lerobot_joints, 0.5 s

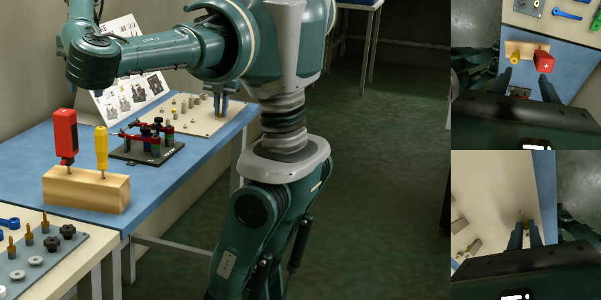R joints 66 72 -97 111 -109 65 -56, 361 -344 16, 0 1 -100, -99 -16 0, 14. L joints 104 84 -87 131 -78 102 -32, 312 330 274, 0 0 -100, 99 17 0, 56. Torso joints 487. Base. Camera -663 1384 734, 46 -80 -39, -86 -52 4
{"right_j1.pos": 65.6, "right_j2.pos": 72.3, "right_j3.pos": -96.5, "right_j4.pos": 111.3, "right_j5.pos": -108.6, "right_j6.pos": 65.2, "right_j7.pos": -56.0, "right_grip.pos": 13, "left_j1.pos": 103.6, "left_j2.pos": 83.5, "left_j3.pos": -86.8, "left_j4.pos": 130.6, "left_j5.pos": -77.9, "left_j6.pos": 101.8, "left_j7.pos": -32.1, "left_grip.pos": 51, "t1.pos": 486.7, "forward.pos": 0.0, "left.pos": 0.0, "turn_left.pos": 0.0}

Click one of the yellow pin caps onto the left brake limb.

{"right_j1.pos": 71.0, "right_j2.pos": 76.1, "right_j3.pos": -91.8, "right_j4.pos": 117.5, "right_j5.pos": -103.4, "right_j6.pos": 74.0, "right_j7.pos": -56.1, "right_grip.pos": 0, "left_j1.pos": 103.6, "left_j2.pos": 83.5, "left_j3.pos": -86.8, "left_j4.pos": 130.6, "left_j5.pos": -77.9, "left_j6.pos": 101.8, "left_j7.pos": -32.1, "left_grip.pos": 51, "t1.pos": 486.7, "forward.pos": -0.1, "left.pos": 0.1, "turn_left.pos": 0.0}
